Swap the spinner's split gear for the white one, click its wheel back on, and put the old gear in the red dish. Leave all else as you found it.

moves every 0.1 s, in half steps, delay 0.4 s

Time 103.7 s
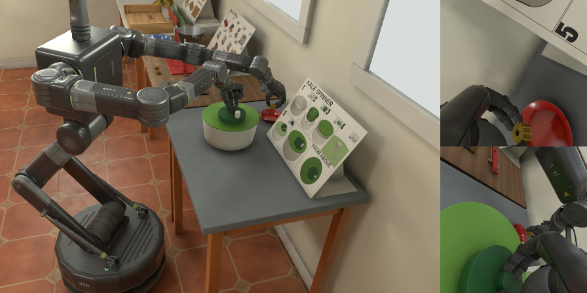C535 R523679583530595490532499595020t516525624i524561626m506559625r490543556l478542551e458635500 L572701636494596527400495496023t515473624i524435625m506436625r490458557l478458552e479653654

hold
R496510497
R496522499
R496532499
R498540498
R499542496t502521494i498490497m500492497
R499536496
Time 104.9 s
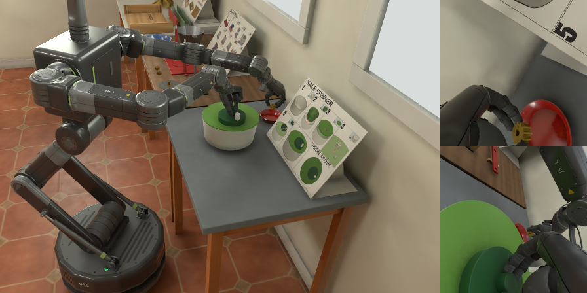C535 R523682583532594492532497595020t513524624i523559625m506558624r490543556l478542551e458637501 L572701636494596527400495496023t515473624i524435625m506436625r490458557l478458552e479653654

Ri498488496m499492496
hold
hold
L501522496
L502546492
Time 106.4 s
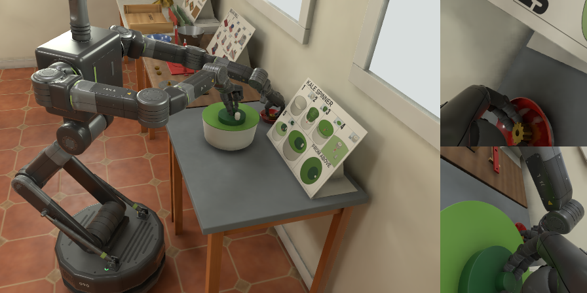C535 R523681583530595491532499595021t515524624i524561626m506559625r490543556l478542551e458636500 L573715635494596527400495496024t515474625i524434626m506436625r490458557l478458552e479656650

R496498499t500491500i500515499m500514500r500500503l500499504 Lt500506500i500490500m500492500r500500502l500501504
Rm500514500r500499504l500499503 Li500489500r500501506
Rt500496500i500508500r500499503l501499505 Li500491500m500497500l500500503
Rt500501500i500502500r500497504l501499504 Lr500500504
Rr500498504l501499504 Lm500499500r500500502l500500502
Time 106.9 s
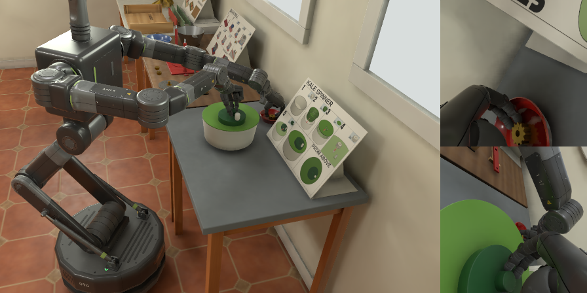C535 R523681583530595490532499595031t515520624i524567626m506565626r490542557l478541552e458636500 L573715635494596527400495496033t515478625i524431625m506430625r490459558l478459553e479656651

R498486500i500499500 L498486500i500498500r500500502
R498464500r500500502 L498466500i500499500
R497442495r500500502l500500501 L496442497i500501500r500500501l501500501
R492430488 L489428496i500504500r500501501
R485420474 L474418497l501501501
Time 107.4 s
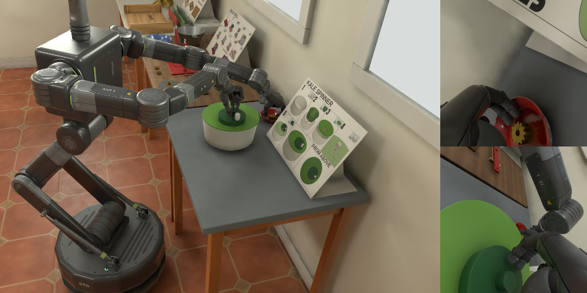C535 R523681583530595490532499595046t515516624i524578625m506577626r490540563l479539558e458636500 L573715635494596527400495496043t515482625i523422625m506426625r490459564l478460557e479656651

R480412459498500498500e490452467 L456414497
R475412442e484452450 L440412496
R474422429498500498500e479456443 L428422494l500501501
R472442427e477474440 L428438494
R475456434498500498500 L434452495
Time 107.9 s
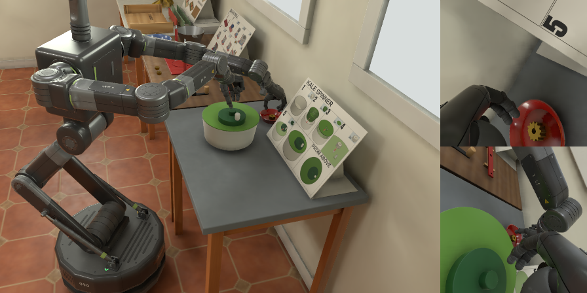C535 R522667580530595490532499595046t515516624i524577626m506577626r490540566l478539560e457628496 L570701635494596527400495496042t515482625i523424625m506425625r490460566l479460559e478650658

R479476453 L450472496
R489486475
L490494498
L498498500
hold
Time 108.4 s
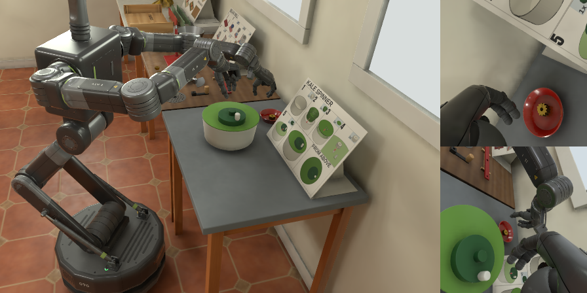C535 R516652565533594489532500595046t515516624i524577626m506577626r490540566l478539560e451621483 L555686634495596528400496496042t515482625i523425625m506425625r490460566l478461560e472646670

hold
hold
R496498497 L496496497
R496498497
L498496498
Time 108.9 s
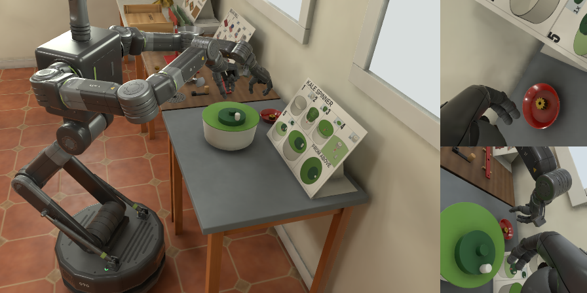C535 R516651563533594489532500595046t515516624i524577626m506577626r490540566l478539560e451621482 L553685634494596527400495495042t515482625i523425625m506425625r490460566l478461560e472646671

R496498497 L498496498
hold
hold
hold
hold
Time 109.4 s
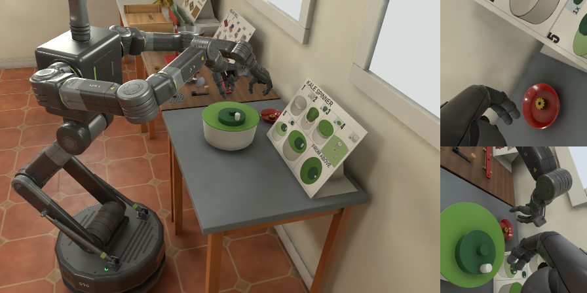C535 R515651563533594489532500595046t515516624i524577626m506577626r490540566l478539560e451621482 L553685633494596527400495496042t515482625i523425625m506425625r490460566l478461560e472646670

hold
hold
hold
hold
hold
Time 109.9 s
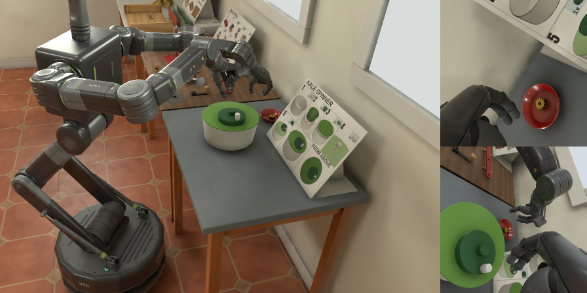C535 R515651563533594489532500595046t515516624i524577626m506577626r490540566l478539560e451621482 L553685633494596527400495496042t515482625i523425625m506425625r490460566l478461560e472646670

done
